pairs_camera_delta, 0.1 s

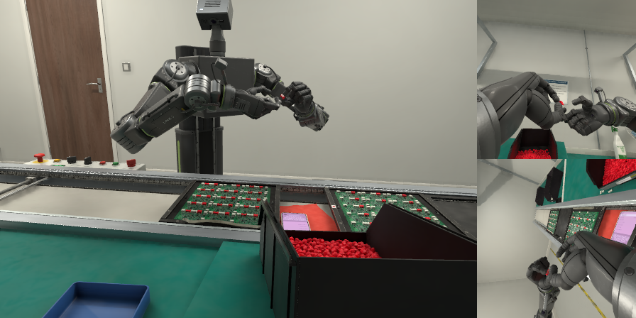R 95 -169 792, 76 -35 55, 61 69 -40, 9, tips 14 24 90, 14 55 92, 5 36 62, -8 34 56, -18 33 50. L 124 -175 824, -76 25 -60, -31 68 67, 0, tips 15 -30 90, 16 -44 92, 5 -36 59, -8 -35 52, -18 -34 47. Camera 364, 1 -96 -27

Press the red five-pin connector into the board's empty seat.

R: position x=-23 y=+6 z=-17 rotation rx=-7.5 ry=-3.2 rz=+4.5 grip=+1 thumb thumb_x=+0 thumb_y=+1 thumb_z=+0 index index_x=+0 index_y=+0 index_z=+0 middle middle_x=+0 middle_y=+0 middle_z=-1 ring ring_x=+0 ring_y=+0 ring_z=-1 little little_x=+1 little_y=+0 little_z=-1 | L: position x=-10 y=+23 z=+24 rotation rx=+7.0 ry=+1.8 rz=-7.8 grip=+1 thumb thumb_x=+0 thumb_y=-2 thumb_z=-1 index index_x=+0 index_y=+1 index_z=+0 middle middle_x=+0 middle_y=+0 middle_z=+0 ring ring_x=+0 ring_y=+0 ring_z=+0 little little_x=+0 little_y=+0 little_z=+0
